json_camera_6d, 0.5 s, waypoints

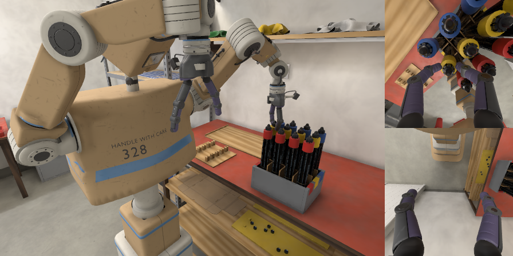R 15 -26 520, 4 92 39, 74 -28 61, 126, tips 0 -74 146, 0 74 147. L 354 -10 909, 10 91 39, 0 40 -92, 25, tips 0 21 145, 0 -21 146. Base. Camera 1447, -4 -92 -39
{"right": {"position": [0.015, -0.026, 0.520], "rotation": [-0.673, -0.263, 0.691, 0.739, -0.284, 0.611], "gripper": 0.126, "thumb": [0.000, -0.074, 0.146], "index": [0.000, 0.074, 0.147]}, "left": {"position": [0.354, -0.010, 0.909], "rotation": [0.995, -0.093, -0.040, 0.000, 0.396, -0.918], "gripper": 0.025, "thumb": [0.000, 0.021, 0.145], "index": [0.000, -0.021, 0.146]}, "base": [0.000, 0.000, 0.000]}

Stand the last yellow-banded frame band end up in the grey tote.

{"right": {"position": [0.015, -0.026, 0.520], "rotation": [-0.673, -0.264, 0.691, 0.739, -0.284, 0.611], "gripper": 0.126, "thumb": [0.000, -0.074, 0.146], "index": [0.000, 0.074, 0.147]}, "left": {"position": [0.354, -0.010, 0.910], "rotation": [0.995, -0.091, -0.039, 0.000, 0.396, -0.918], "gripper": 0.039, "thumb": [0.000, 0.029, 0.146], "index": [0.000, -0.029, 0.146]}, "base": [0.000, 0.000, 0.000]}
